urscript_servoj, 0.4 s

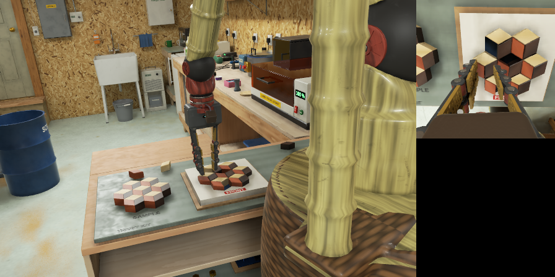R joints 1 22 39 95 0 24 14, 544 -10 84, 1 0 -100, -25 -97 0, 30. Torso joints 389. Base. Camera -221 449 499, 80 -49 -35, -55 -83 -7
servoj([0.0199, 0.3766, 0.6806, 1.6534, -0.0036, 0.4217, 0.2393])
rq_move(198)
set_torso([0.389])
set_base([0.000, 0.000, 0.0000])

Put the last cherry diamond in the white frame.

servoj([-0.0594, 0.4954, 0.6064, 1.4900, 0.0091, 0.5375, 0.1481])
rq_move(182)
